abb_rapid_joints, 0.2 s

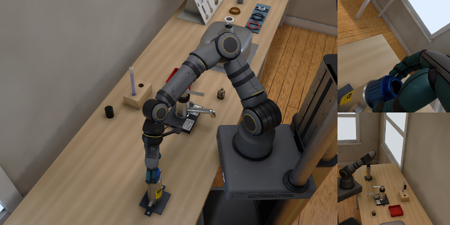R joints -119 -49 -94 115 -25 43 -48, 424 147 200, 0 -1 -100, 21 98 -1, 46, tips 13 10 105, 17 68 105, 4 69 106. Torso joints 538. Base. Camera 397 707 1138, -2 -66 -75, -100 3 1
MoveAbsJ [-119.5,-48.8,-94.1,114.6,-24.8,42.6,-47.6], vmax, fine, tool0;
g_MoveTo 46.2;
Set_thumb [13.0,9.7,104.6];
Set_index [17.4,68.3,105.1];
Set_middle [3.9,68.8,105.6];
Set_torso [537.7];
Set_base [0.0,0.0,0.0];

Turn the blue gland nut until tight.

MoveAbsJ [-134.7,-65.0,-95.2,94.6,-28.8,74.4,-80.1], vmax, fine, tool0;
g_MoveTo 46.6;
Set_thumb [12.9,10.1,104.6];
Set_index [17.3,68.5,105.1];
Set_middle [3.9,69.0,105.6];
Set_base [0.1,0.2,0.0];
